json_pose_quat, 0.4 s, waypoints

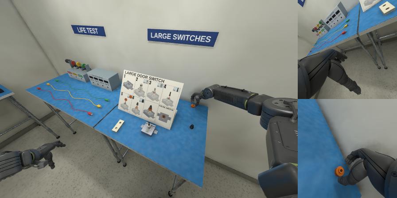R 642 -464 46, 0 1 -100, 100 -9 0, 47, tips 13 9 104, 20 69 105, 5 69 105, -8 34 55, -17 33 50. L 416 386 36, 0 0 -100, -100 0 0, 81, tips 13 10 103, 18 -89 104, 3 -90 105, -11 -90 102, -24 -88 86. Base. Head -10 40. Camera 150 -28 566, 75 -13 -65, -17 -99 -1
{"right": {"position": [0.642, -0.464, 0.046], "rotation": [0.004, -0.737, -0.676, -0.001], "gripper": 0.047, "thumb": [0.013, 0.009, 0.104], "index": [0.020, 0.069, 0.105], "middle": [0.005, 0.069, 0.105], "ring": [-0.008, 0.034, 0.055], "little": [-0.017, 0.033, 0.050]}, "left": {"position": [0.416, 0.386, 0.036], "rotation": [0.002, 0.707, -0.707, -0.002], "gripper": 0.081, "thumb": [0.013, 0.010, 0.103], "index": [0.018, -0.089, 0.104], "middle": [0.003, -0.090, 0.105], "ring": [-0.011, -0.090, 0.102], "little": [-0.024, -0.088, 0.086]}, "base": [0.000, 0.000, 0.000], "head": [-0.173, 0.698]}

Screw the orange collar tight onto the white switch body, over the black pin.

{"right": {"position": [0.643, -0.466, 0.016], "rotation": [0.002, -0.738, -0.675, 0.000], "gripper": 0.033, "thumb": [0.013, 0.017, 0.104], "index": [0.020, 0.061, 0.105], "middle": [0.005, 0.061, 0.105], "little": [-0.018, 0.033, 0.049]}, "head": [-0.174, 0.698]}
